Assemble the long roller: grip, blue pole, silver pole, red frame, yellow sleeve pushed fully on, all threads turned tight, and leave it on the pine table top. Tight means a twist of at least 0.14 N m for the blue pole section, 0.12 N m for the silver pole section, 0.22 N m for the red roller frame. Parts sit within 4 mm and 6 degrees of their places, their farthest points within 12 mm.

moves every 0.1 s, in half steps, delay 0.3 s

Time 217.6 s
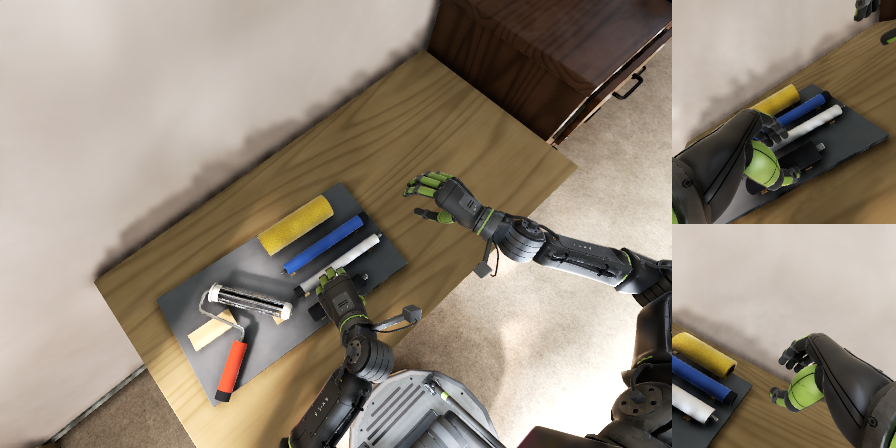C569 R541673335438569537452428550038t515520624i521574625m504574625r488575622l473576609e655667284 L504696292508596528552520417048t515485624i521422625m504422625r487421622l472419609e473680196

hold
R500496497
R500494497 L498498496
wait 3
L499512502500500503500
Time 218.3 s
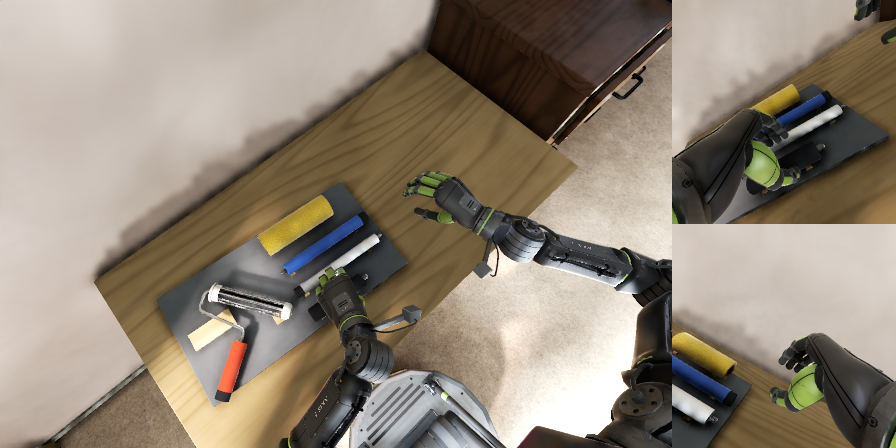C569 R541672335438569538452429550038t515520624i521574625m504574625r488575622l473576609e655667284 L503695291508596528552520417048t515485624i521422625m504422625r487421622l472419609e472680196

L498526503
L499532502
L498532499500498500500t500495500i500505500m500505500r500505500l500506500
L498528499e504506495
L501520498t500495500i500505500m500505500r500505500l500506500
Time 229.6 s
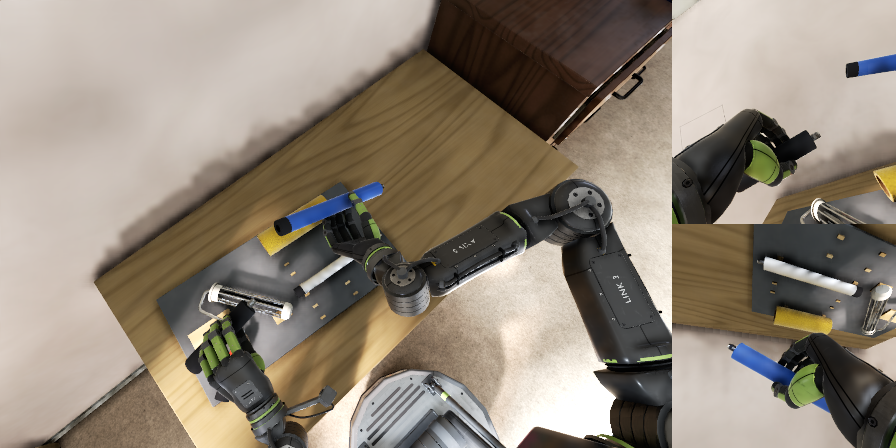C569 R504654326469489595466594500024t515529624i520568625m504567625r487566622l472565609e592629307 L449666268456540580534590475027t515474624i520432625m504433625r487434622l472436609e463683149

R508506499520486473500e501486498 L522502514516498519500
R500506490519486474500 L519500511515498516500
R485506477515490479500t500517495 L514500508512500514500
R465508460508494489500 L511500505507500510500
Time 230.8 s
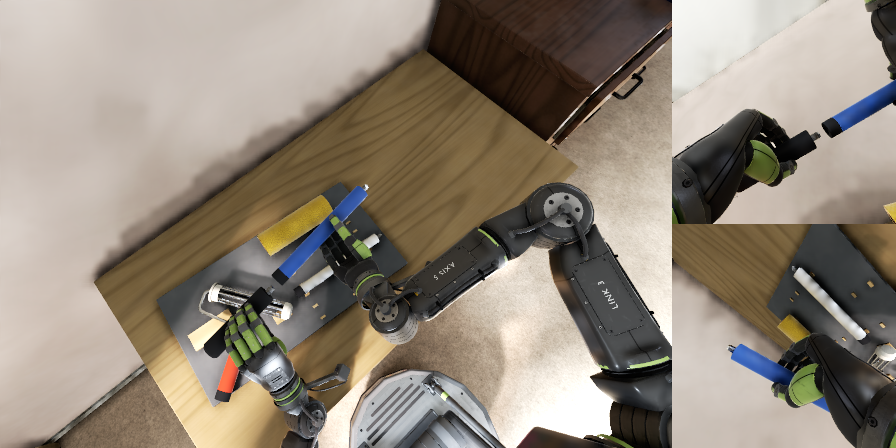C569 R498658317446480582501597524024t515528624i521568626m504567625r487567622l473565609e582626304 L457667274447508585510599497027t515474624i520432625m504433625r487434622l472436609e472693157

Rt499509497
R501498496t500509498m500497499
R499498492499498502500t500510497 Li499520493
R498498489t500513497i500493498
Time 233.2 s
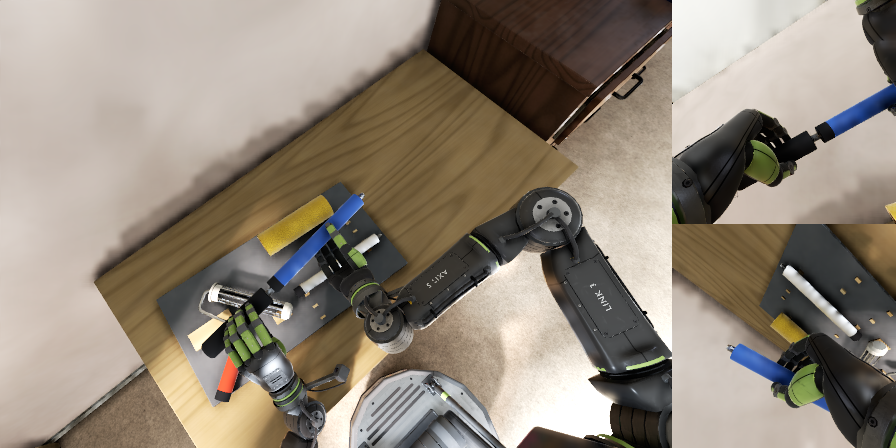C569 R495660313447481582499598522025t516528624i522568626m505568626r487567622l473565610e579627303 L456667274447508585510599497027t514475624i522433625m503433625r487433622l472435609e471693157

R509496504t499511497
R508496506t500512497i500493499
R506496505m501496499
hold
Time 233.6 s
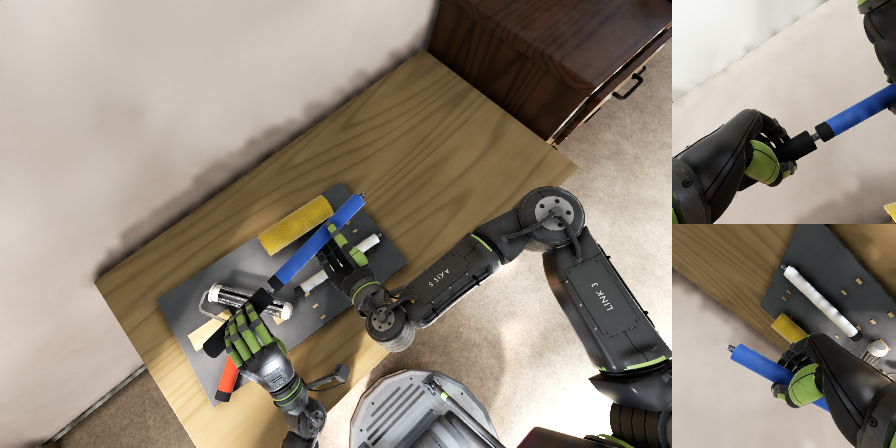C569 R496660314447481582499598522025t515528624i521568626m504567625r487567622l473565610e580627303 L457667274447508585510599497027t515475624i521432625m504433625r487433622l472435609e472693157

Rt500511497l500499499
Rt500510498i500494499m500497499
Rt500509498
Rt499508498i500495499l500501500
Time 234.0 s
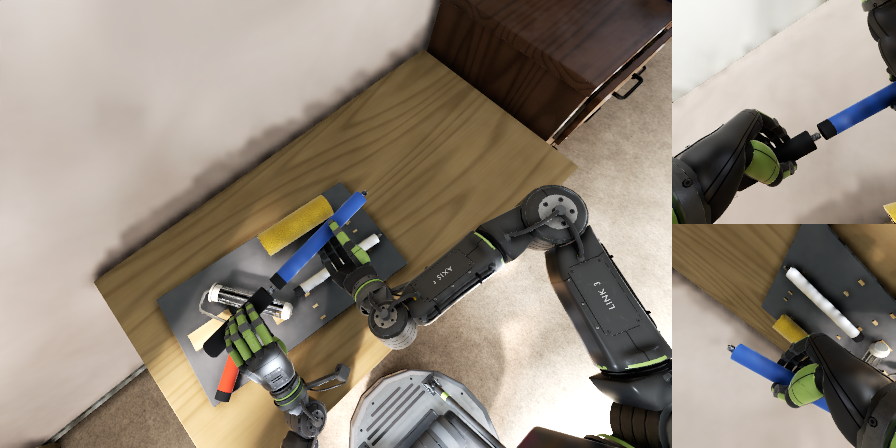C569 R497660315447481582499598522025t515528624i521568626m504567626r487567622l473565610e581627304 L457667274447508585510599497027t515475624i521432625m504433625r487433622l472435609e472693157

Rt499507498m500498499
R500498497t499506499i500496499
R498500493501500498500
R498500493t501507498
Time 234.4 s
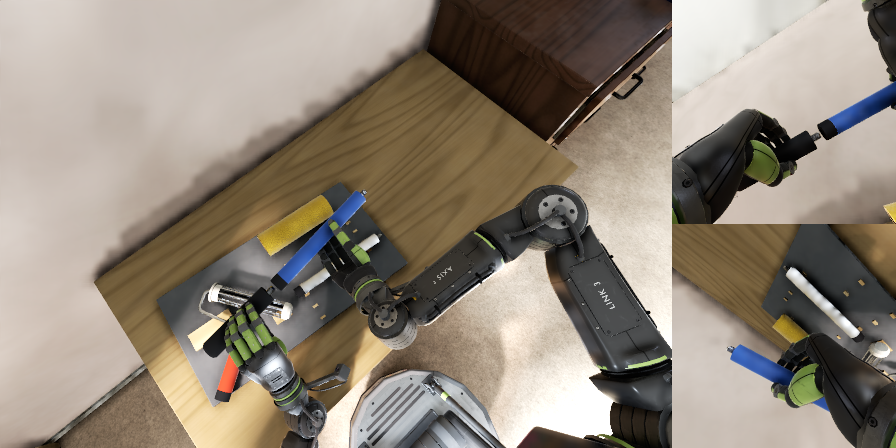C569 R497660315447481582499598522025t515528624i521568626m504567626r487567622l473566609e581627304 L457667274447508585510599497027t515475624i521432625m504433625r487433622l472435609e472693157

R498498493t501508498
R498498493t501507498
R496498495t501510498i499495499m500497499
R496498495t500511497i499494498 Lt503464485i499521493l501502500
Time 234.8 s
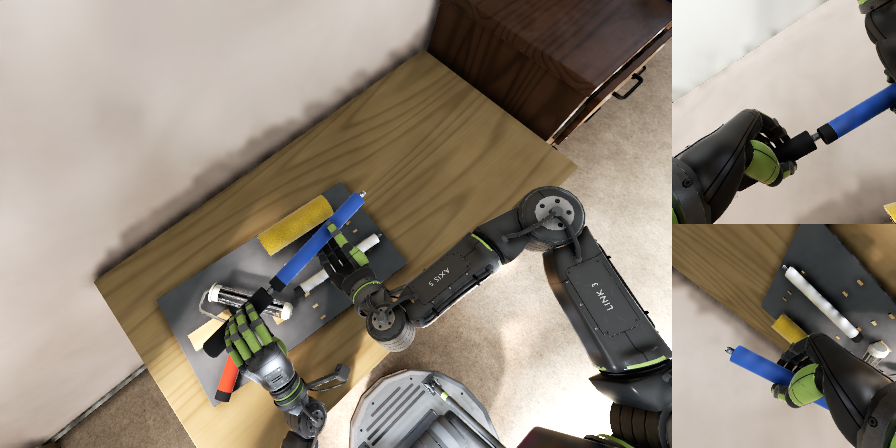C569 R496660314446481582500597522025t515527625i522568626m504568625r487567622l473566609e580627303 L457667274447508585510599497027t515475624i521432625m504433625r487433622l472435609e472693157

Rt500512497i499493498m500496499
hold
Rt500513497i500492498
hold
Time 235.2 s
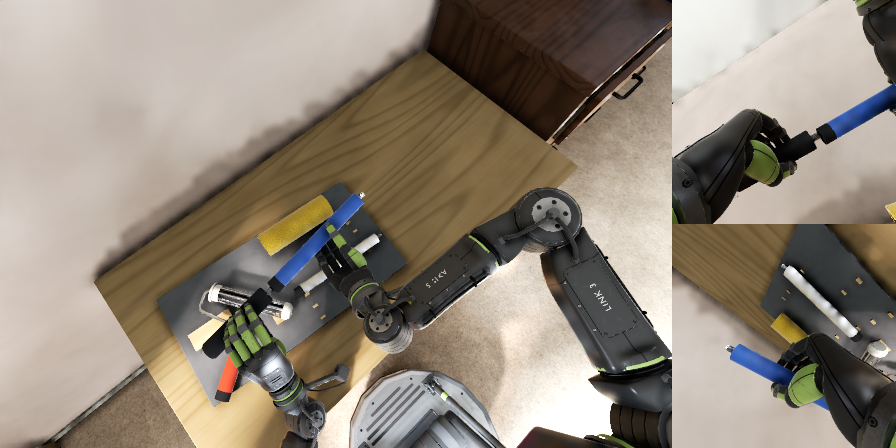C569 R495660313447481582500597523025t516528624i521568626m504568625r487567622l473566609e579627303 L456667274447508584510599497027t515475624i521432625m504433625r487434622l472436609e472693157

hold
R504496498t499512497
R508496503t499511497
R508496506t499510497i499493498
R508496506
R508496503
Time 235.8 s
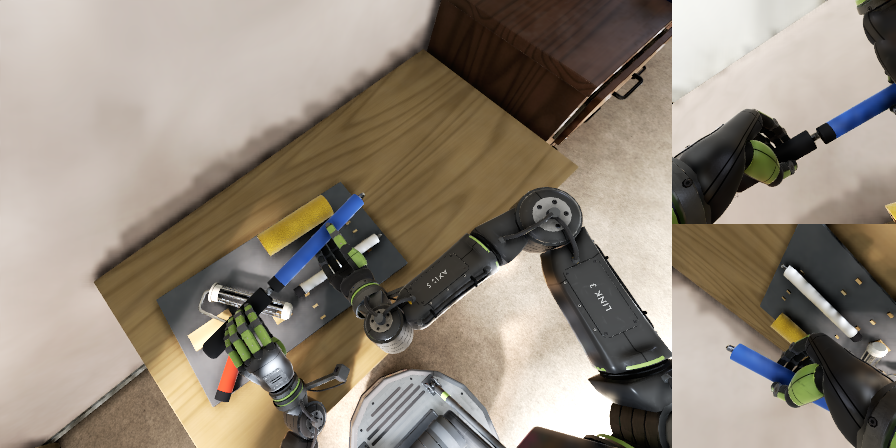C569 R495660313447481582500597523024t516529624i522568626m504568626r487567622l473567609e579627303 L456667274447508584510599497027t515475624i521432625m504433625r487434622l472436609e472693157

Rt501512497
Rt501514496i500492498
hold
Rm500495498
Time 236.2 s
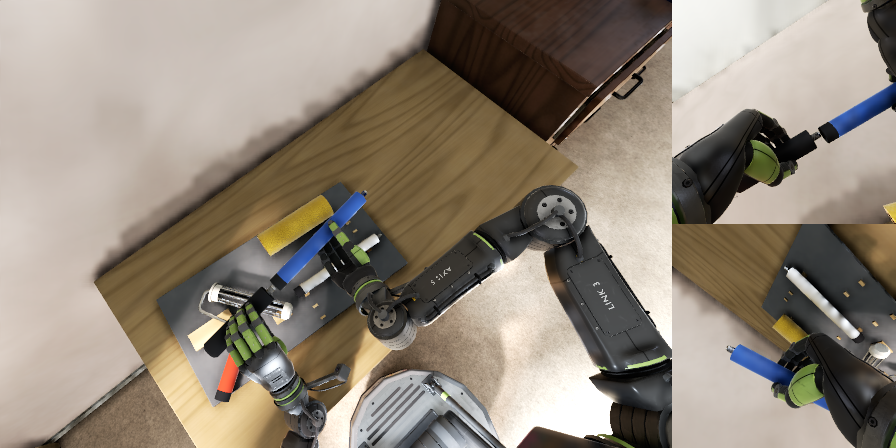C569 R497660314446481582500597522025t515528624i521568625m504568626r487567622l473567609e581627304 L457667274447508585510599497027t516475624i521432625m504433625r487434622l473436609e472693157

Rr500498499
hold
R506496495499502502500
R510494493500504503500
R509494494500504503500
R505496496t501515496r500499500
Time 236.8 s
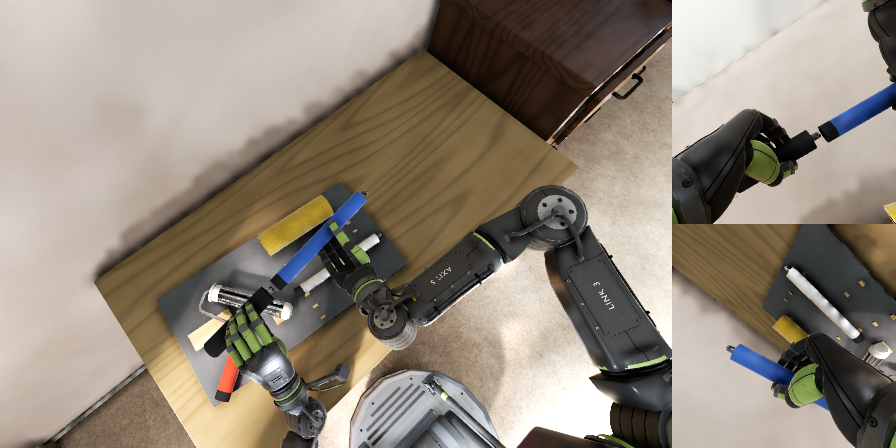C569 R497660314446481582500597522024t515528624i521568625m504567625r487567622l473567609e581627304 L457667274447508585510599497027t516475624i521432625m504433625r487434622l473436609e472693157

hold
hold
R500496497500502500500 Lt501464485l499501500
R496496495e489492495
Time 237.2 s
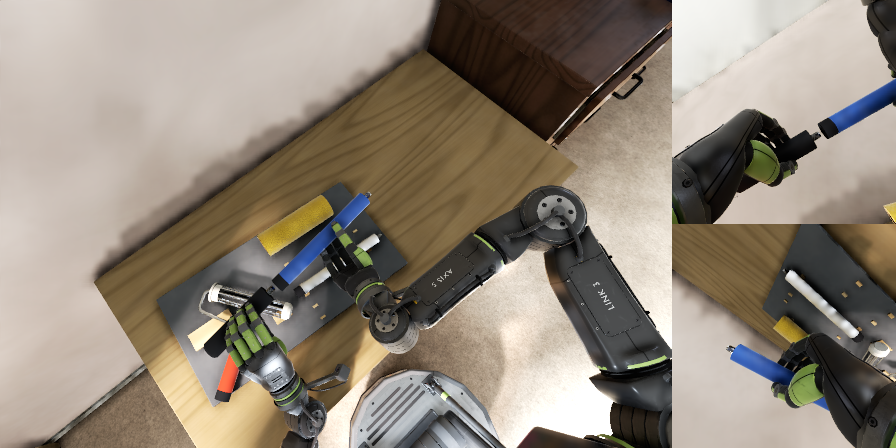C569 R498659313449480583499597522024t515528624i521568625m504567625r487567622l473567609e581627304 L457667274447508585510599497027t516475624i521432625m504433625r487434622l473436609e472693157

R496498492
R496498492
R496496495
R496498495
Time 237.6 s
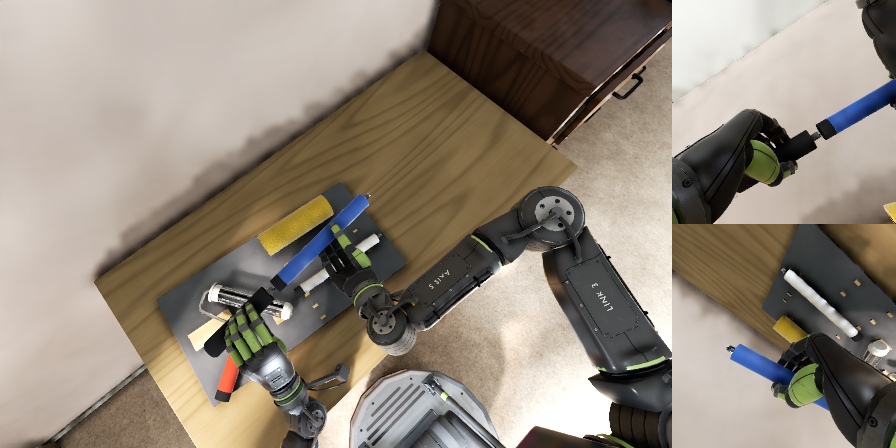C569 R497659313449480584499597522024t515529624i521568625m504567625r487567622l473567609e579626303 L457667274447508585510599497027t516475624i521432625m504433625r487434622l472436609e472693157

hold
hold
hold
R501498496
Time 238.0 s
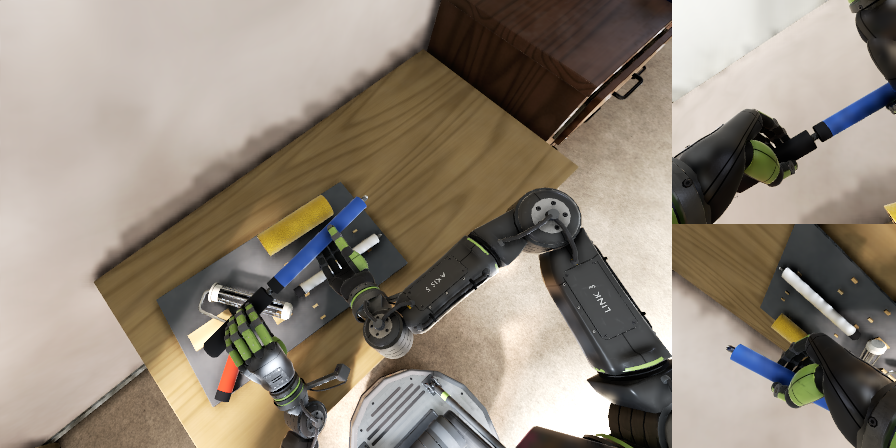C569 R496659312449480584499597522024t515529624i521568625m504567625r487567622l473567609e578626302 L457667274447508585510600497027t516475624i521432625m504433625r487434622l472436609e471694157

R496500492
R494500491
R495498494498500499500
R496494495490502490500
R499492494481504481500 Lr501504499l501500500
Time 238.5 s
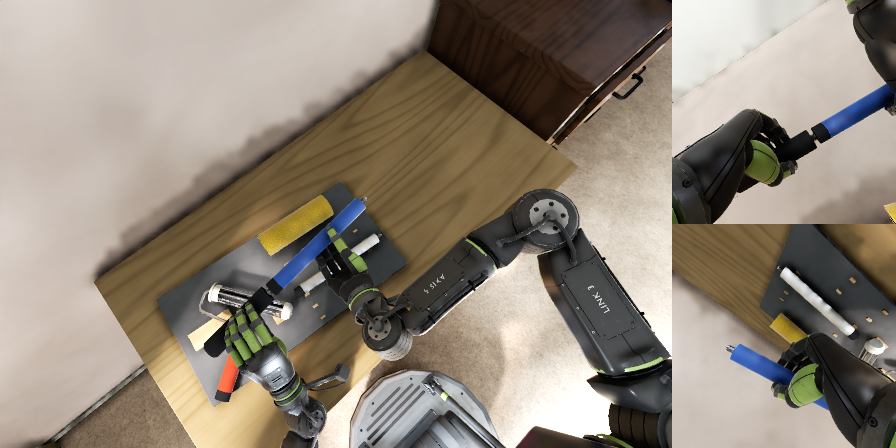C569 R496660311449480584499597522024t515529624i521568625m504568625r487567622l473567609e577627302 L457667274447508585510600497027t515475624i521432625m504433625r487434622l472436609e471694157

R499490494477504478500
R501490496475502477500
R500490497475502477500 Ll501502499
R500490497475504477500
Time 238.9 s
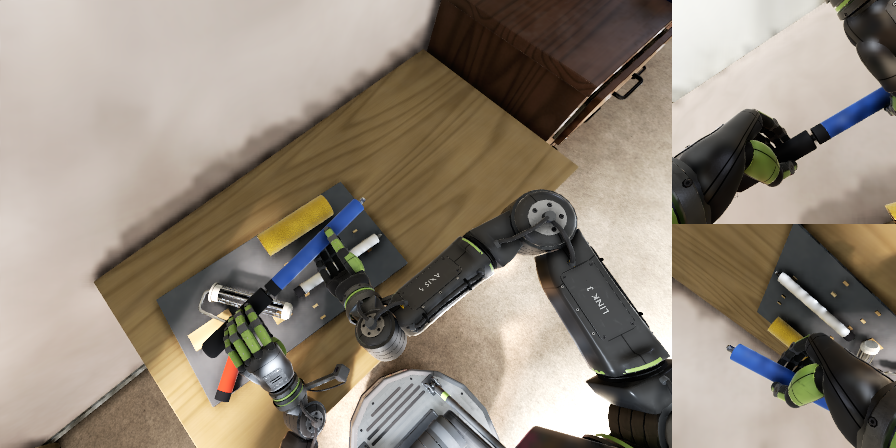C569 R495660311450490586507599515024t516529624i521568625m504568625r487567622l473567609e575625301 L456667274447508585510599497027t515475624i521432625m504433625r487434622l472436609e471694157

R501492498477504478500
R501492498477504481500
R500492497485502487500
R500494497494500495500
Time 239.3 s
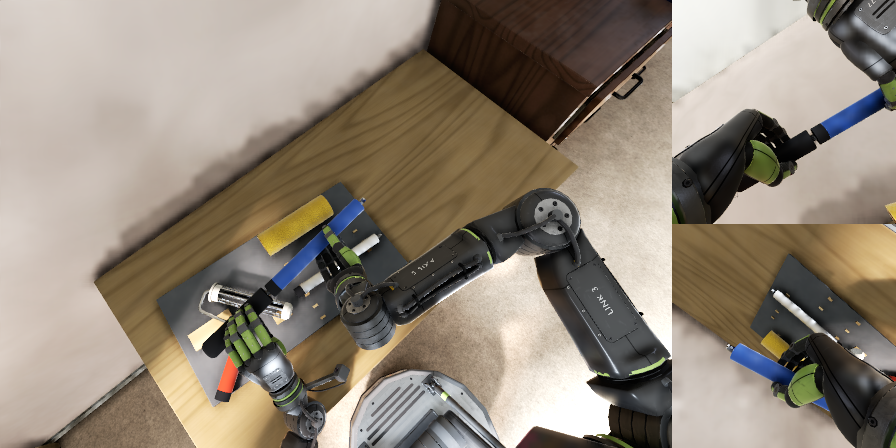C569 R495659311453515587525597497024t516529624i521568625m504568625r487567622l473567609e574622300 L456667274447508585510599497027t515475624i521432625m504433625r487434622l472436609e471694157

Rt499514496i499491498
hold
hold
R502498497498500499500t500507498i500495499m500497499
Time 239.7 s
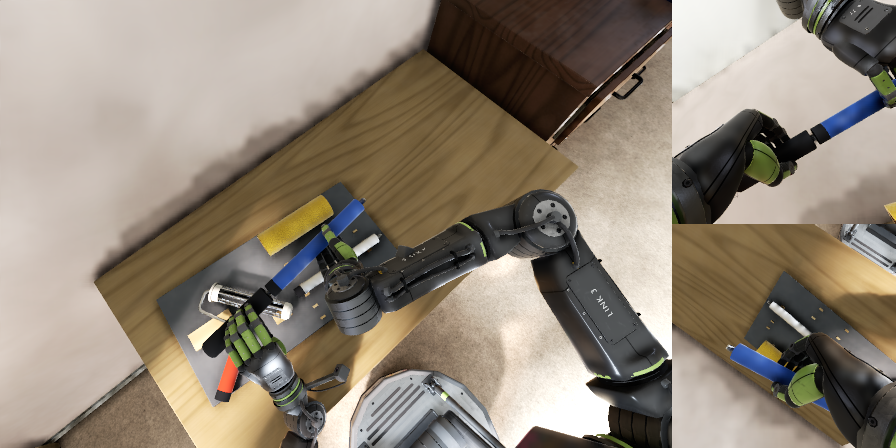C569 R495659311457529585535593486024t516529624i521568625m504568625r487567622l473567609e572621299 L456667274447508585510599497027t515475624i521432625m504433625r487434622l473436609e471694157

Rt501500500i501500500m500499500r500499500
Rt500498500i500502500m500502500r500502500l500502500
Rt500496500i500504500m500504500r500505500l500505500
R501496498t499491500i500508500m500509500r500510500l500511500 Ll499501500
Rm500508499r500507500
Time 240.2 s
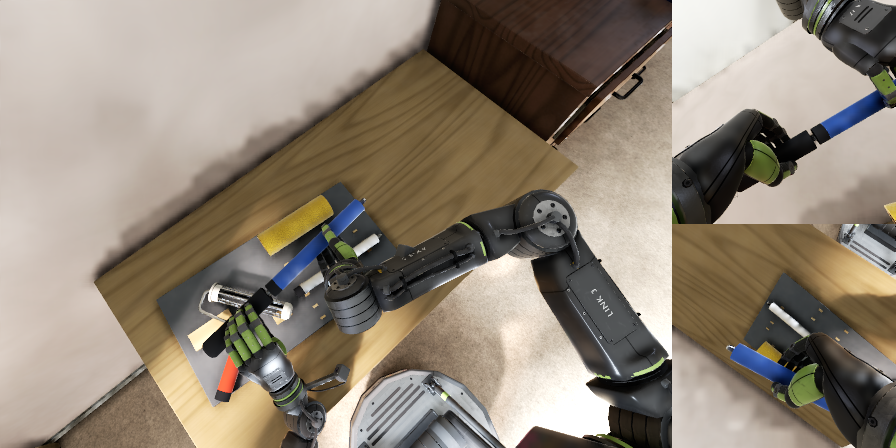C569 R495659311457530585535592485025t516528624i521569626m504568625r487567622l473567609e572621299 L456667274447508585510599497027t515475624i521432625m504433625r487434622l473436609e471694157

hold
Ri499500500m501500500l499502500
Rm500498500r500500499
hold
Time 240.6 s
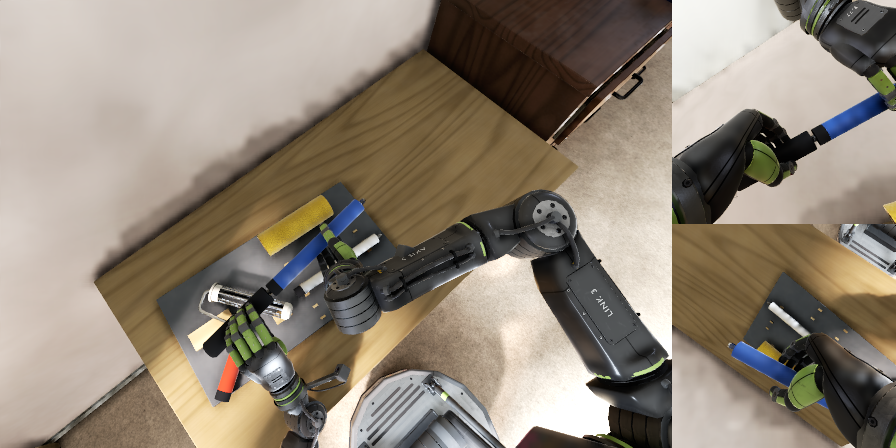C569 R495659310457530585535592485041t516520624i522577626m504576625r487576622l473576609e571621299 L457667274447508585509600497027t515475624i521433625m504433625r487434622l472435609e471694157

Rm500499500 L503496500503500500500
hold
R511496498
R526490499
R542484501i500499499
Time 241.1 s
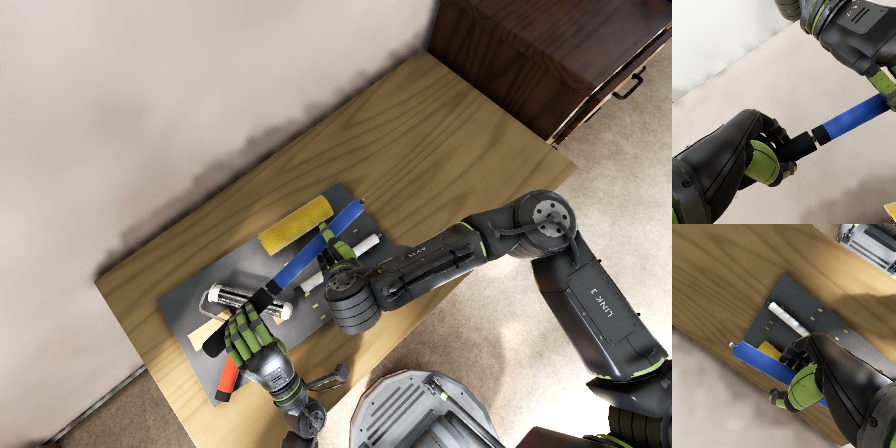C569 R495659310457530585535592485043t515518624i521577626m504576625r487576621l472578609e571621299 L457667274447507585509600497027t514475624i521433625m504433625r487433622l472435609e471694158

R558480503 Lt504463485l500503500
R562480503i500499500
R558482505
R541486505494506515500
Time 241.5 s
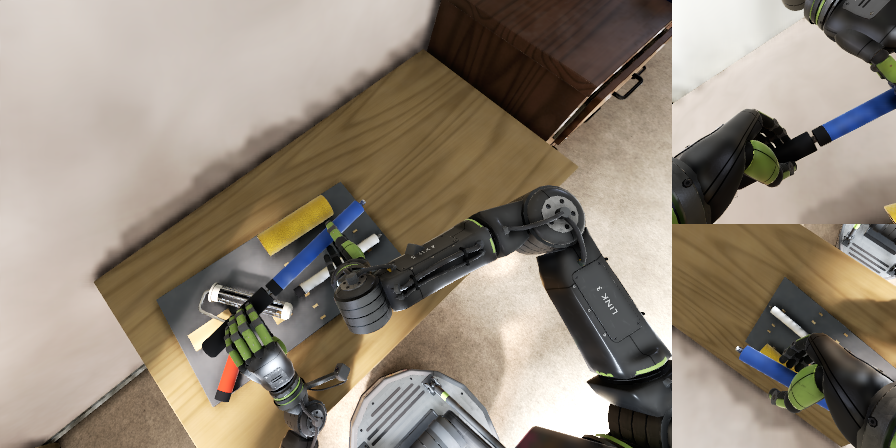C569 R498658310457530585535592485043t515518624i521577626m504576625r487576621l472578609e576620300 L457667274447507585509600498027t514475624i521433625m504433625r487433622l472435609e472694158

R519492501480514540500
R506498499469522559500e562530520
R501498498461526573500
R501498498458528581500
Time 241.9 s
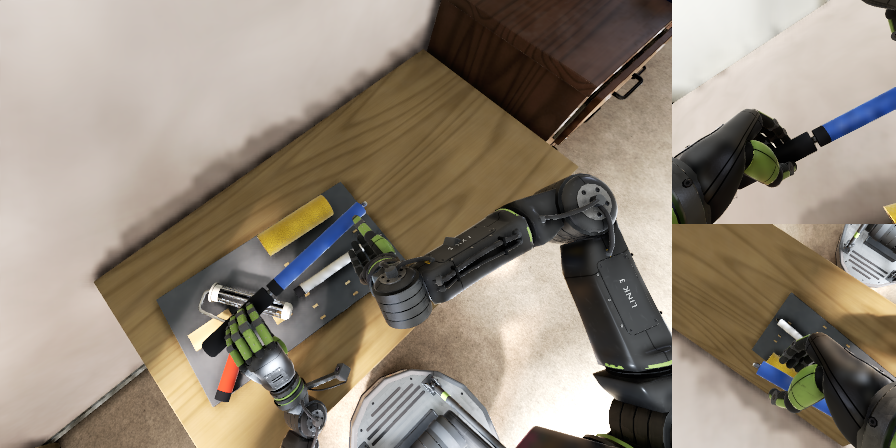C569 R511654311457530585530594483043t515518624i521576626m504576625r487576621l472578609e587619304 L457667274447507585509600497027t514475624i521433625m504433625r487433622l472435609e471694158

R503500500460528582500 Lt506463485l500502500
R501498498460528582500
R501498498458528581500
R501498498458528581500
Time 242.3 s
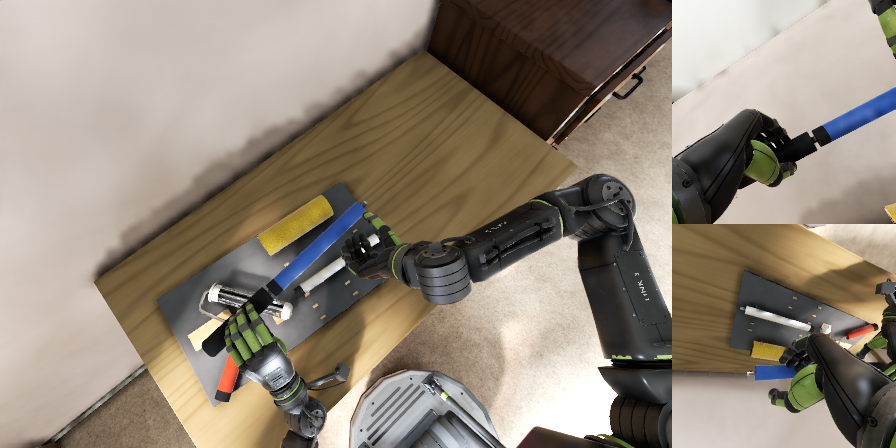C569 R511654312457530585475586456042t515518624i521576626m504576625r487576621l472578609e602628308 L457667275447507585509600497027t514475624i521433625m504433625r487433622l472435609e472693158

R500498497460528582500
R500498497460528582500
R500500497460528582500
R500500497459530584500
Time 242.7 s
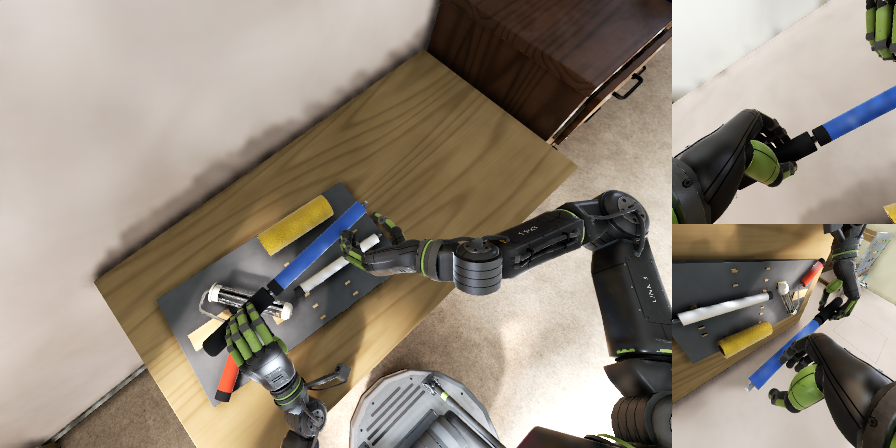C569 R512654312457530585428545448042t515518624i521576626m504576625r487576621l472578609e618643308 L457667275447507585509600497027t515475624i521433625m504433625r488433622l472435610e472693158

R500498497459530584500e486626445
R500498497460530582500
R500498497460530582500
R500500500460530578500e437622397
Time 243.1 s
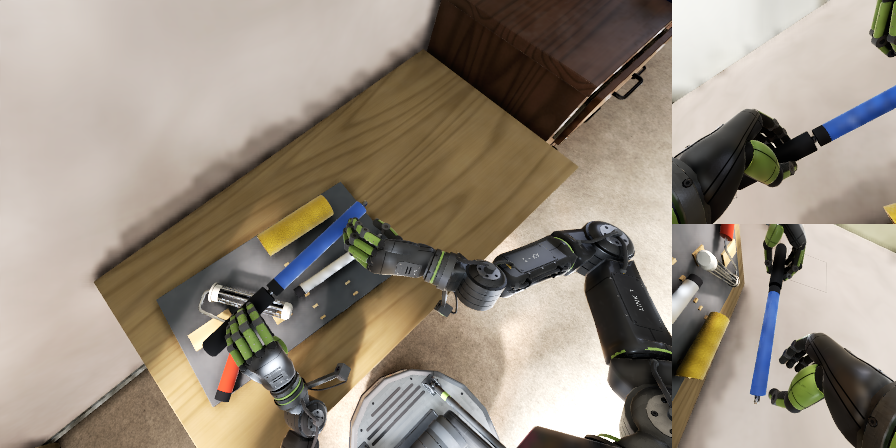C569 R511654312457530585411468466042t515518624i521576626m504576625r487576621l472578609e623665301 L457667275447507585509600497027t515475624i521433625m504433625r488433622l472435610e472693158

R500500500464526570500
R500500500473516550500
R503500502483502523500
R505498506491488506500
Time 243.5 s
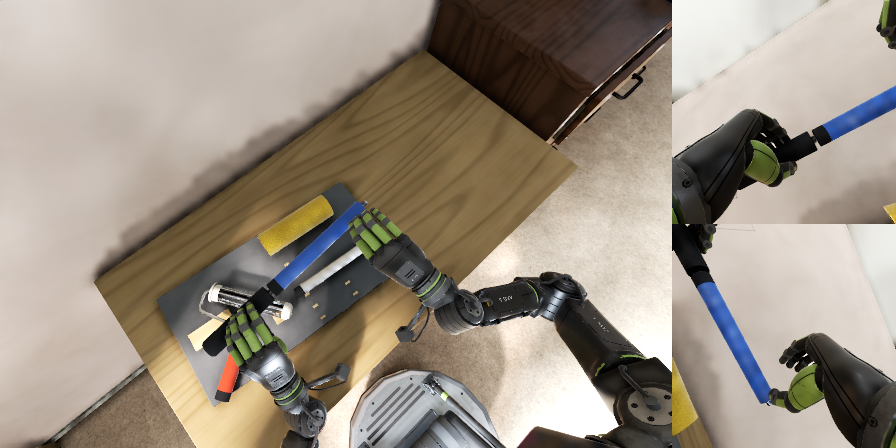C569 R512654312456530585445417501042t515518624i521576626m504576625r487576621l472578609e614693282 L457667275447507585509600497027t515475624i521433625m504433625r488433622l472435610e472693158

R507496510490480503500
R511496513490476503500 Lt506462485m501510496l499502499
R509496514488472503500
R509498514486470502500
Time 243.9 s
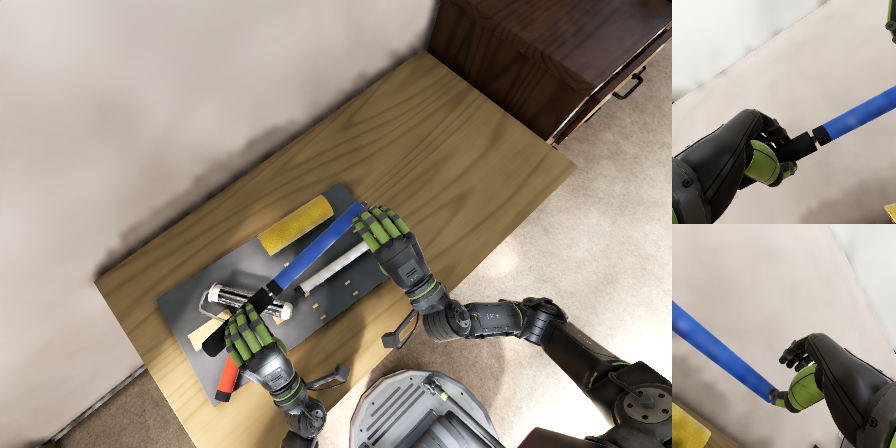C569 R512654312451532581465408515042t515518624i521576626m504576625r487576621l472578609e610699274 L457667274447507585509600497027t515475624i521433625m504433625r488433622l472435610e472693158

R509498514486470502500
R499502519488474503500
R481510526492482504500
R472512524496490502500
